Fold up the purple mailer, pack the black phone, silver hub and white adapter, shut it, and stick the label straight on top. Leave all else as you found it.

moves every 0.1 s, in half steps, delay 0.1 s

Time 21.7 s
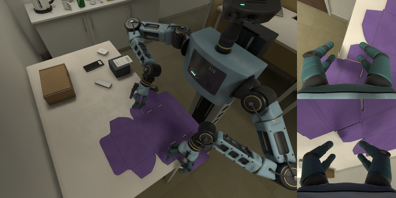C553 R489689389460588475524484404060t519461631i519538631m481538631r481462631e486628474 L540690307460588475425484564059t519538631i519462631m481462631r481538631e630655289

hold
B499500500
B492500500
B479501500
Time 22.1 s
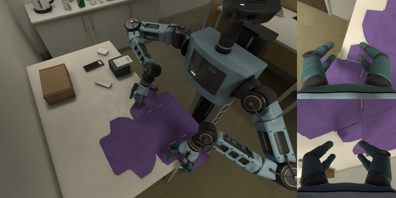C553 R490689389460588475524484404060t519461631i519538631m481538631r481462631e487628474 L540691307460588475425484564059t519538631i519462631m481462631r481538631e631655290

B464502501
B451503501
B442504502
L503498500 B439504501
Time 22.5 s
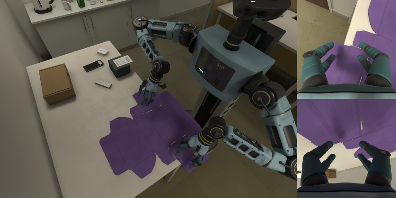C553 R507689398460588475524484404060t519461631i519538631m481538631r481462631e503628483 L558690317460588475425484564059t519538631i519462631m481462631r481538631e648654299

B440504501
B446503501
B455503501
B468502501
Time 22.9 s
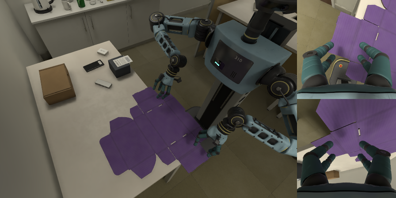C553 R528688409460588475525484404060t519461631i519538631m481538631r481462631e523628493 L578690327460588475425484564059t519538631i519462631m481462631r481538631e668655310

B483501501
hold
hold
hold
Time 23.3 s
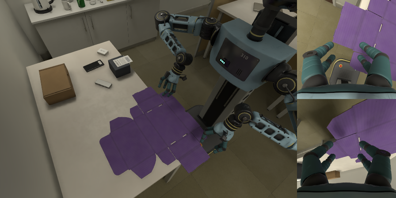C553 R531689411460588475525484405060t519461631i519538631m481538631r481462631e527628495 L582690329460588475424484563059t519538631i519462631m481462631r481538631e673655312

hold
hold
hold
hold
